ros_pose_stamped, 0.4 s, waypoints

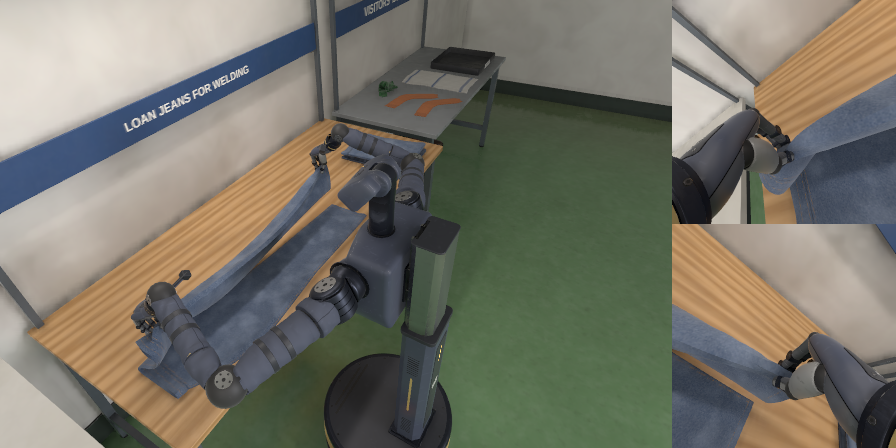R 573 -432 211, 0 0 -100, 100 0 0, 1, tips 17 36 125, 22 52 126, 6 52 126, -12 48 122, -28 49 109. L 559 458 161, 0 0 -100, -99 -10 0, 0, tips 15 -38 125, 22 -54 127, 6 -54 126, -13 -47 122, -28 -49 109. Base. Camera -362 823 1184, 44 -64 -63, -84 -54 -4
right_pose: {position: {x: 0.5733, y: -0.4324, z: 0.2114}, orientation: {x: 0.708, y: 0.707, z: -0.001, w: 0.002}}
right_gripper: {position: 0.0012}
right_thumb: {thumb_x: 0.0168, thumb_y: 0.0357, thumb_z: 0.1251}
right_index: {index_x: 0.0223, index_y: 0.0518, index_z: 0.1262}
right_middle: {middle_x: 0.0055, middle_y: 0.0520, middle_z: 0.1261}
right_ring: {ring_x: -0.0124, ring_y: 0.0476, ring_z: 0.1222}
right_little: {little_x: -0.0276, little_y: 0.0490, little_z: 0.1092}
left_pose: {position: {x: 0.5587, y: 0.4583, z: 0.1609}, orientation: {x: 0.742, y: -0.671, z: 0.000, w: 0.002}}
left_gripper: {position: 0.0003}
left_thumb: {thumb_x: 0.0155, thumb_y: -0.0384, thumb_z: 0.1248}
left_index: {index_x: 0.0215, index_y: -0.0538, index_z: 0.1265}
left_middle: {middle_x: 0.0056, middle_y: -0.0535, middle_z: 0.1261}
left_ring: {ring_x: -0.0127, ring_y: -0.0474, ring_z: 0.1216}
left_little: {little_x: -0.0277, little_y: -0.0489, little_z: 0.1094}
base: {forward: 0.0000, left: 0.0000, turn_left: 0.000}

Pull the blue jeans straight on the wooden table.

right_pose: {position: {x: 0.5712, y: -0.4336, z: 0.2134}, orientation: {x: 0.708, y: 0.707, z: -0.001, w: 0.003}}
right_gripper: {position: 0.0000}
right_thumb: {thumb_x: 0.0203, thumb_y: 0.0745, thumb_z: 0.1045}
right_index: {index_x: 0.0182, index_y: 0.0285, index_z: 0.1146}
right_middle: {middle_x: 0.0051, middle_y: 0.0399, middle_z: 0.1196}
right_ring: {ring_x: -0.0123, ring_y: 0.0479, ring_z: 0.1220}
right_little: {little_x: -0.0279, little_y: 0.0496, little_z: 0.1092}
left_pose: {position: {x: 0.5568, y: 0.4593, z: 0.1632}, orientation: {x: 0.742, y: -0.671, z: 0.001, w: 0.000}}
left_gripper: {position: 0.0000}
left_thumb: {thumb_x: 0.0205, thumb_y: -0.0761, thumb_z: 0.1045}
left_index: {index_x: 0.0189, index_y: -0.0303, index_z: 0.1152}
left_middle: {middle_x: 0.0052, middle_y: -0.0421, middle_z: 0.1200}
left_ring: {ring_x: -0.0124, ring_y: -0.0477, ring_z: 0.1218}
left_little: {little_x: -0.0277, little_y: -0.0484, little_z: 0.1094}
base: {forward: -0.0003, left: 0.0000, turn_left: 0.000}
